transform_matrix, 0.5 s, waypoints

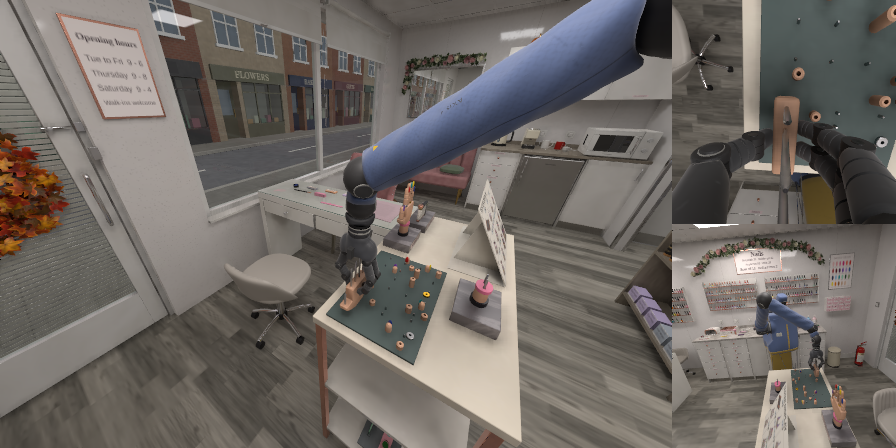R 656 152 926, 0 1 -100, -25 -97 -1, 24, tips 0 -23 177, 15 23 179, -15 24 178. Camera 142 29 1412, 83 30 -47, 34 -94 0
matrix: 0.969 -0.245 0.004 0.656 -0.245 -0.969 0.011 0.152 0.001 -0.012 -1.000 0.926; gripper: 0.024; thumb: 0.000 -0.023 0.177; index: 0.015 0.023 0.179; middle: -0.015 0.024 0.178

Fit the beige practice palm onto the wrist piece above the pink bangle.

matrix: 0.969 -0.245 0.003 0.657 -0.245 -0.969 0.011 0.151 0.000 -0.011 -1.000 0.937; gripper: 0.008; thumb: 0.000 -0.008 0.171; index: 0.015 0.011 0.174; middle: -0.015 0.012 0.175
